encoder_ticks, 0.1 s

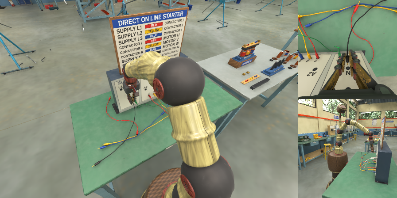R joints 0 7 27 88 0 47 -3, 643 3 163, 18 0 -98, -6 100 -1, 12. Torso joints 170. Base. Head -25 46. Camera 50 157 803, 62 -30 -72, -43 -90 0
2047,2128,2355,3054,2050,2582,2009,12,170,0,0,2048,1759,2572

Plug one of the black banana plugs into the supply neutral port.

2047,2131,2354,3051,2050,2580,2010,6,170,0,0,2048,1760,2572
